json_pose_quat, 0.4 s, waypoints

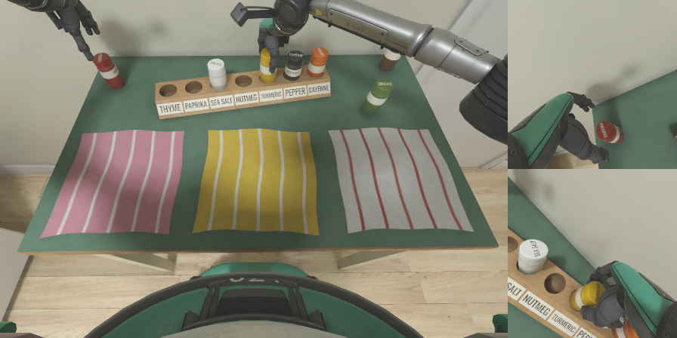R 648 -39 88, 0 -1 -100, 97 24 0, 37, tips 15 19 124, 24 70 126, 7 70 125, -10 43 56, -22 42 51. L 657 396 134, 1 -1 -100, -97 -24 -1, 83, tips 14 2 125, 24 -95 126, 7 -96 125, -10 -40 66, -21 -39 60. Base. Head 0 55. Camera 121 0 482, 47 0 -88, 0 -100 0
{"right": {"position": [0.648, -0.039, 0.088], "rotation": [0.004, 0.616, 0.788, -0.002], "gripper": 0.037, "thumb": [0.015, 0.019, 0.124], "index": [0.024, 0.070, 0.126], "middle": [0.007, 0.070, 0.125], "ring": [-0.010, 0.043, 0.056], "little": [-0.022, 0.042, 0.051]}, "left": {"position": [0.657, 0.396, 0.134], "rotation": [0.002, -0.786, 0.618, -0.007], "gripper": 0.083, "thumb": [0.014, 0.002, 0.125], "index": [0.024, -0.095, 0.126], "middle": [0.007, -0.096, 0.125], "ring": [-0.010, -0.040, 0.066], "little": [-0.021, -0.039, 0.060]}, "base": [0.000, 0.000, 0.000], "head": [0.000, 0.961]}

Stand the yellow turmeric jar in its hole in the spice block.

{"right": {"position": [0.648, -0.039, 0.078], "rotation": [0.003, 0.616, 0.788, -0.001], "gripper": 0.022, "thumb": [0.017, 0.039, 0.119], "index": [0.022, 0.060, 0.123], "middle": [0.006, 0.060, 0.122], "ring": [-0.010, 0.044, 0.056], "little": [-0.021, 0.041, 0.051]}, "left": {"thumb": [0.015, 0.002, 0.125], "ring": [-0.010, -0.040, 0.067]}}
